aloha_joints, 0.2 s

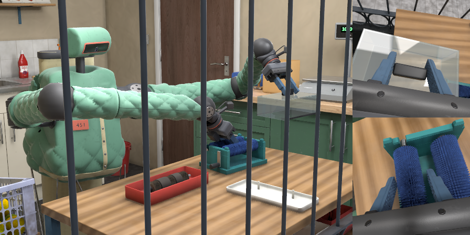R joints 103 6 -98 99 -70 39 -12, 607 381 68, -11 67 -73, 99 16 0, 54. L joints 62 91 -34 118 -103 79 36, 655 617 252, 68 11 -72, 16 -99 0, 52. Torso joints 463. Base. Camera 2033 -665 522, -85 49 -20, 50 87 -1
[1.083, 1.582, -0.588, 2.057, -1.797, 1.384, 0.628, 0.47, 1.799, 0.103, -1.705, 1.731, -1.226, 0.682, -0.211, 0.49, 0.463, 0.000, 0.000, 0.000]

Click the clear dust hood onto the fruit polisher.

[1.084, 1.582, -0.587, 2.057, -1.796, 1.385, 0.628, 0.38, 1.810, 0.106, -1.689, 1.729, -1.212, 0.699, -0.212, 0.49, 0.463, 0.000, 0.000, 0.000]
